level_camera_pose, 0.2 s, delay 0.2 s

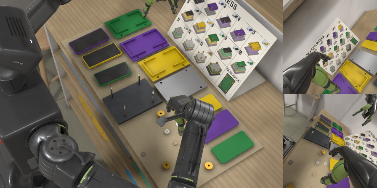R 109 1063 653, 0 100 0, -29 0 96, 80, tips 15 0 125, 24 95 126, 6 97 125, -10 40 66, -22 39 59. L 59 925 1021, 0 100 1, -97 0 -23, 94, tips 15 8 124, 23 -102 126, 6 -102 125, -10 -40 66, -21 -39 59. Base. Camera 1191, 0 81 58, 100 0 0
R527766413500600500471500596080t500500500i500500500m500500500r500500500l500500500 L515731505500600501403500477094t500500500i500500500m500500500r500500500l500500500 B500500500

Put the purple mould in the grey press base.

R527766413500600500471500596082t500498500i500501500m500498500r500500501 L510741509500600502400500507096t500501500i500499500r500500501l500500501
